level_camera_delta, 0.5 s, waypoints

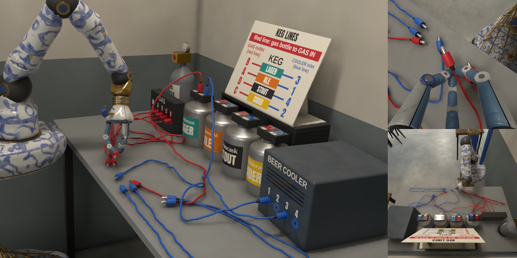R -216 647 1588, 3 91 -40, -52 36 78, 3, tips 0 -7 148, 14 7 147, -6 3 146. Base. Camera 1478, 2 33 94, 100 -6 0

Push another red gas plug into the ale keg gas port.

R499481505500500501497t500507497i491497497m505497498
